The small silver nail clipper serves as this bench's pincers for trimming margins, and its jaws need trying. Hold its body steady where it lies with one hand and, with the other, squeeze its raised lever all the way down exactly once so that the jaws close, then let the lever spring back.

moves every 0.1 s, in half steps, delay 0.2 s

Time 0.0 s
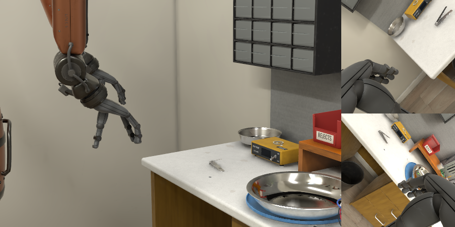C512 R466581577501600500587499549081t513490603i518589604m503590605r489590602e440461548 L448580686500600500414500450081t513510603i518411604m503411605r489410602e395466659

hold
Rt506503501i500503499m500501500
Rt531522501i501508497m500508499r500503499
Rt549548489i503521488m500521494r499511496
Rt542569472i504526481m500528489r497523487
Rt509575461i504522481m500525486r496526483
Rt488553469m500518487
Ri501504496m501508493
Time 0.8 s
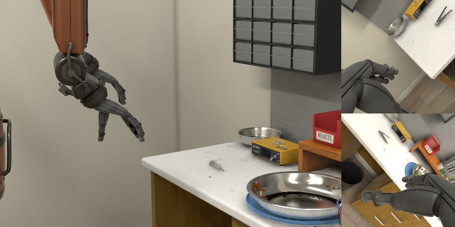C512 R466581577501600500587499549055t566545588i521611591m503615598r488607594e440461548 L448580686500600500414500450081t513510603i518411604m503411605r489410602e395466659

Rt491508497i499500500m500501499r500503497
Rt495496504i494480515m500478514r500492507
Rt493483510i492452522m499439513r502454517
Rt484471509i494434516m501418483r505422498
Rt475464500i498449505m502437460r506428464
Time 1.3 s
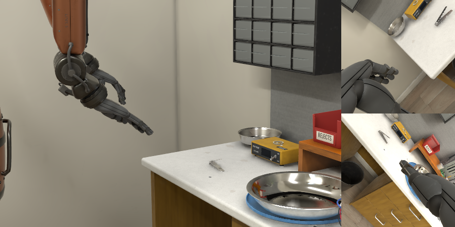C512 R466581577501600500587499549015t549582568i518606596m503613599r486614589e440461548 L448580686500600500414500450081t513510603i518411604m503411605r489410602e395466659

Rt477471494i500473498m502472462r504461456
Rt483480494
Rt492490498i500496499r500499492
Rt497497499r500500497
Rt498498499i500495499 Lt506497501i500497499m500499500
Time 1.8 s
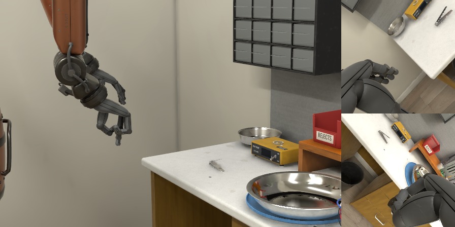C512 R466581577501600500587499549000t521540569i514546606m505536563r492534557e440461548 L448580686500600500414500450081t513510603i518411604m503411605r489410602e395466659

Lt531478501i501492497m500492499r500497499
Lt548452489i503479488m500481496r499489496
Ri500499500 Lt542431472i504474481m500470487r497477488
Lt509426460i504478481m500472483r496475483
Lt489447468m500485489r497482486
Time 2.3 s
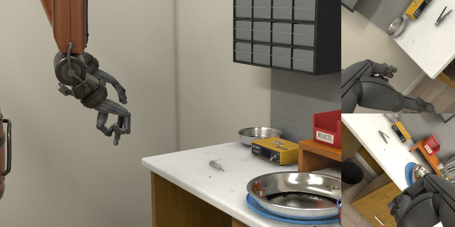C512 R466581577501600500587499549000t518538568i514541605m505536563r492534556e440461548 L448580686500600500414500450071t553480601i520397597m503396603r489402600e395466659

Lt484471481i501496496m500492493r499493493
Lt491490493i500498498m500497498
Lt495501504i501505505m500523514r500509508
Lt492509512i502515512m501571512r502547517
Lt486515515i502521514m501589477r505581495
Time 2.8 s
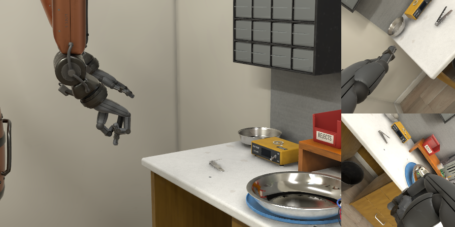C512 R466581577501600500587499549000t518537568i514540605m505536563r492534556e440461548 L448580686500600500414500450024t551415563i522382585m503374589r486382585e395466659

Lt482514511i502514509m501564453r506574461
Lt484509504i500510505r503539449
Lt491505502i500506503
Lt497502499m500500494
Lt500503501m500499495r500499496
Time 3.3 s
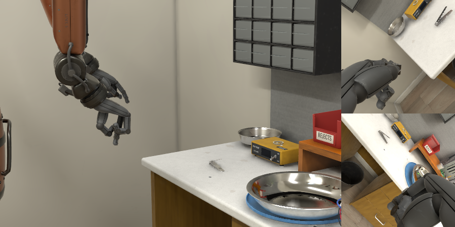C512 R466581577501600500587499549000t518537568i514540605m505536563r492534556e440461548 L448580686500600500414500450000t528431579i524405601m504467559r492469553e395466659

R512488513503498497500 L511490498500502498500i500501500
R530470533508494493500 L526478493499506494500
R544456550508492491500 L541468490498508489500t499501500
R555448559508492491500 L549462492498506489500
R559446566510492490500 L555460489498506489500
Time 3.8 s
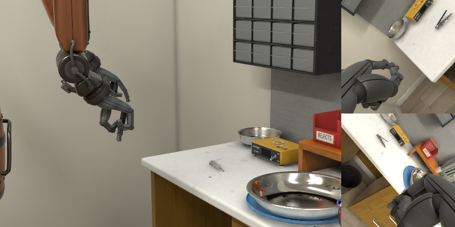C512 R470577582504600504586495551000t518537568i514540605m505536563r492534556e439459549 L452577685503600500412503452000t528434580i524408602m504466554r492468549e394465660

R561448566510492490500 L556462487500508490500
R561450566510494490500 L556464487500508490500
R563452569510494490500 L558466488498508489500
R563454569510492490500 L558468488498508489500
R563456569510492490500 L558468488498508489500
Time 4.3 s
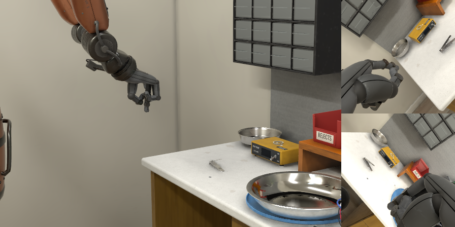C512 R487563600512598513581482556000t518537568i514540605m505536563r492534556e437456552 L468566682513599499410511458000t527434579i524408602m504466554r492468549e394464660

R565460569510492490500 L558468486498508489500
R566462572510492490500 L560472488498506489500
R566466574510492490500 L562474489500506490500
R566468573510492490500 L562476487500508490500
R568470572510492490500 L562476487498508489500
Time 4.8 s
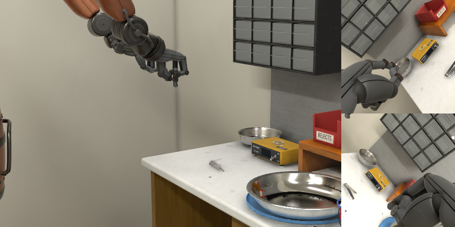C512 R505551620520595524574470560000t518537568i514540605m505536563r492534556e441462557 L485558679522597496409519464000t527434579i524408602m504466554r492468549e396468660

R568472572510494490500 L562478489498508489500
R568474576510494490500 L562480487498508489500
R567476578511492488500 L564484487498508489500
R565482571511492488500 L560488486498508489500
R557486559510492490500 L552490489501506488500
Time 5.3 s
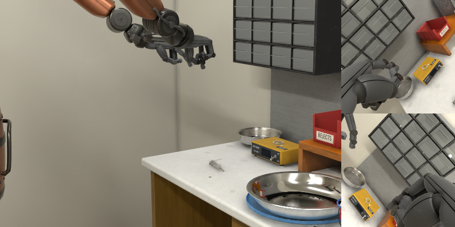C512 R526543644526590535565457562000t518537568i514540605m505536563r492534556e449480563 L504552675531595492408528472000t527434579i524408602m504466554r492468549e400480662

R540490535508496491500 L534492495500504492500
R518494510 L513496499499502496500
hold
hold
hold
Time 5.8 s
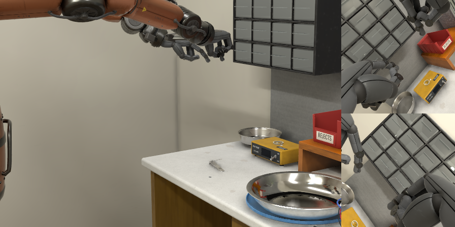C512 R535541652530587540561450562000t518537568i514540605m505536563r492534556e451497568 L512551673536593491409533475000t527434579i524408602m504466554r492468549e402489662

hold
R500500500
R500504500 L498504500
R498512500e500516500 L498512500e500514500
R498522500e500524500 L500524500e500524500
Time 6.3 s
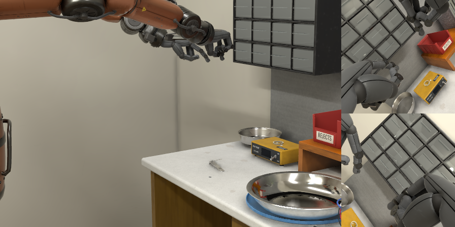C512 R535541652530586541561450562000t518537568i514540605m505536563r492534556e451497568 L512551673537593491409534475000t527434579i524408602m504466554r492468549e402489662

R500532500e500532502 L500532498e500532500
R500536500e500538502 L500534500e500536500
R498548500e500548502 L498548500e500548500
R500550500e500550502 L500550500e500550500
R500550500e500550502 L500550500e500548500
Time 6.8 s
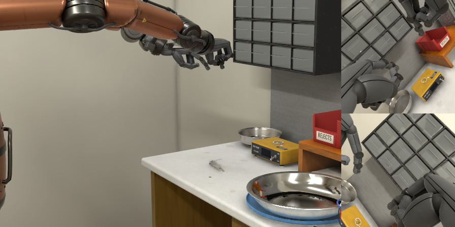C512 R534550652530586541561450562000t518537568i514540605m505536563r492534556e451507568 L512560673537593491409534475000t527434579i524408602m504466554r492468549e402499662

R500540500e500540500 L500540500e500540500
R498530500e500534500 L498532500e500534500
R498538500e500540500 L498538500e500540500
R500544500e500544500 L498544500e500546500
R500542500e500544500 L500544500e500544500
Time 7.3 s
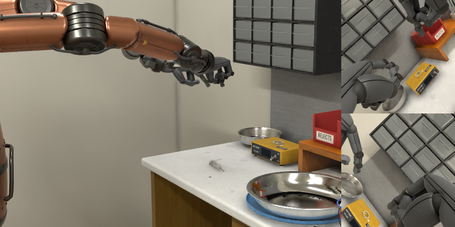C512 R535562652530586541561450562000t518537568i514540605m505536563r492534556e451519568 L512572673537593491409534475000t527434579i524408602m504466554r492468549e402510662

R498542500e500544500 L500542500e500544500
R498542500e500544500 L500542500e500544500
R500536500e500538500 L498536500e500538500
R500536500e500538500 L500536500e500538500
R498538500e500540500 L498538500e500540500
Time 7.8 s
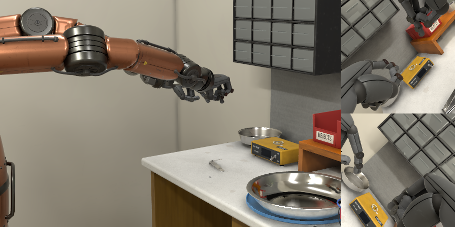C512 R535574652530586541561450562000t518537568i514540605m505536563r492534556e451530568 L512584673537593491409534475000t527434579i524408602m504466554r492468549e402522662

R500540500e500542500 L500540500e500542500
R500536500e500538500 L500538500e500540500
R500538500e500538500 L498540500e500540500
R498542500e500542500 L498542500e500542500
R498544500e500546500 L500544500e500544500
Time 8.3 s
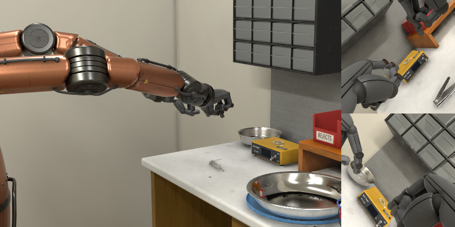C512 R535585652530586541561450562000t518537568i514540605m505536563r492534556e451541568 L512595673537593491409534475000t527434579i524408602m504466554r492468549e402533662

R500538498e500540500 L500536500e500540500
R500538498e500540500 L500536500e500538500
R498538500e500540500 L498538498e500540500
R500538500e500540502 L500540500e500540500
R500536500e500538502 L500538500e500538500
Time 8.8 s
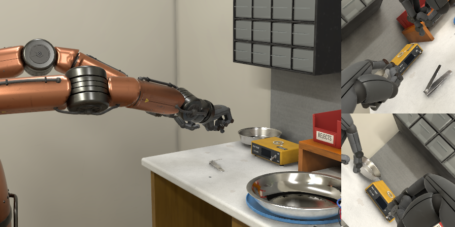C512 R535596652530586541561450562000t518537568i514540605m505536563r492534556e451553568 L512606673537593491409534475000t527434579i524408602m504466554r492468549e402545662

R500532500e500534500 L500532500e500534500
R498526500e500528500 L498526500e498528500
R498518500e500522500 L498518500e498522500
R498510500 L500508500
R500502500 L500500500
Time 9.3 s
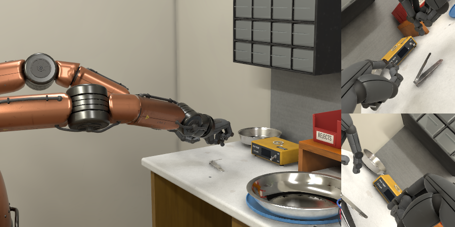C512 R535605652530586541561450562000t518537568i514540605m505536563r492534556e451561568 L512615673537593491409534475000t527434579i524408602m504466554r492468549e402553662

hold
hold
hold
hold
R496508509 L500518498
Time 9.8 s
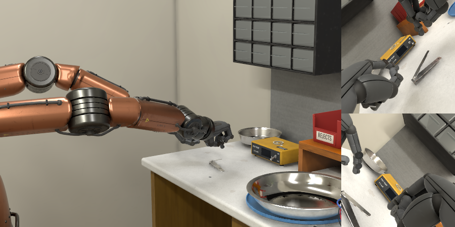C512 R535606652530586541561450562000t518537568i514540605m505536563r492534556e451562568 L512616673537593491409534475000t527434579i524408602m504466554r492468549e402554662

R494518519 L502534498
R495522523 L502540500
R495518522 L500534500
R493518521 L498526498
R495518522 L498516498
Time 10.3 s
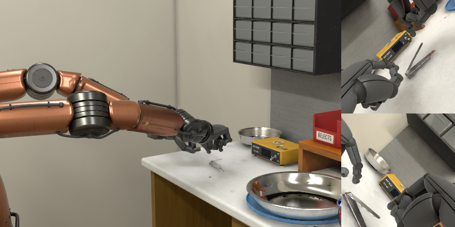C512 R533611657530586541561450562000t518537568i514540605m505536563r492534556e450565572 L513624673537593491409534475000t527434579i524408602m504466554r492468549e403560662

R497512514 L500508500
hold
hold
hold
L504502501
L507506504
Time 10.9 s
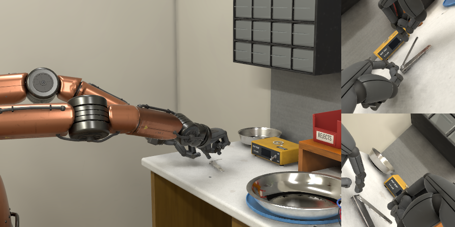C512 R533613660530586541561450562000t518537568i514540605m505536563r492534556e450567575 L513626673537593491409534475000t527434579i524408602m504466554r492468549e403562662

L505510503
L502508500
L498508500
L498506500
L500506500
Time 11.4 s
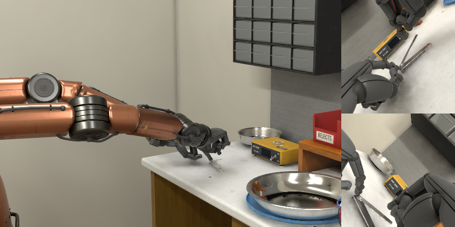C512 R533613660530586541561450562000t518537568i514540605m505536563r492534556e450567575 L514628673537593491409534475000t527434579i524407602m504466554r492468549e403566661

hold
hold
L498502500i499502501
hold
hold
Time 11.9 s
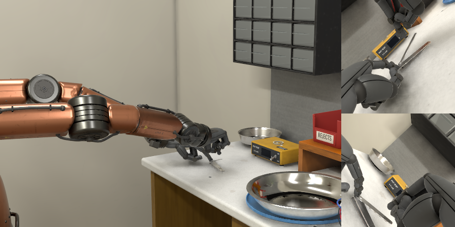C512 R533613660530586541561450562000t518537568i514540605m505536563r492534556e450567575 L514628674537592491409534475000t527434579i525406601m504466554r492468549e403567661

R500508492 Li500503501
R501516484 Li500501500
R501520484
R503524488 L500500500i501499500
R502524492
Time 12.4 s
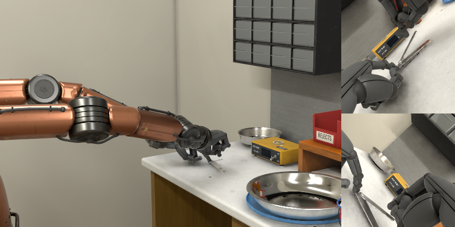C512 R533615657530586541561450562000t518537568i514540605m505536563r492534556e450569573 L514629673537593491409534475000t527434579i524409602m504466554r492468549e403567661

R502526492
R499526494
R499526496 L500502500
R498522498
R498520500
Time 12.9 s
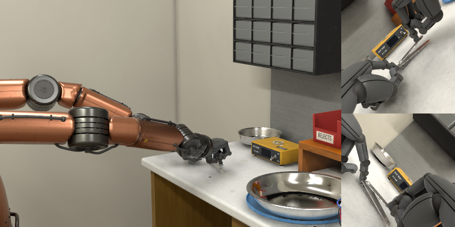C512 R534620656530586541561449561000t518537568i514541605m505536563r492534556e450574572 L514629674537593491409534475000t527434579i524408602m504466554r492468549e403567661

Ri500498499
hold
hold
Ri500498499
R498516498
L502498498
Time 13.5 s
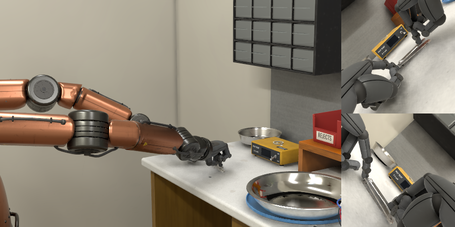C512 R534621656531586541560449561000t518537568i514541605m505536563r492534556e450575572 L514629674537593491409534475000t527434579i524408602m504466554r492468549e403567661

L503496497
L503496497
L503496497
R498516500 L503496495
hold
L501502496
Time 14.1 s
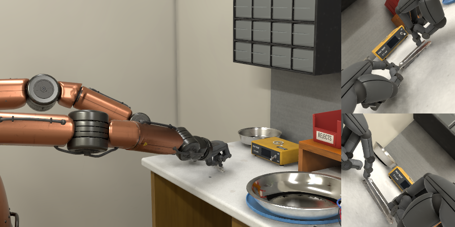C512 R534621656531586541560449561000t518537568i514541605m505536563r492534556e450575572 L514628673537592491409534475000t527434579i524408602m504466554r492468549e404567660

L500506498
hold
Li500501500
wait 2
R500508500 Li500502500
R500500500 Li500502501
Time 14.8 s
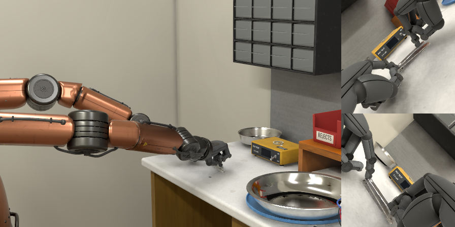C512 R534621656531586541560449561000t518537568i514541605m505536563r492534556e450575572 L514628672537592491409534475000t527434579i524406601m504466554r492468549e404567660

R500490502
R499482504i500498499 Li500503501
R497480505 Li500503501
R497476505 Li500503501
R499466504i500499499 L500502500i500503501
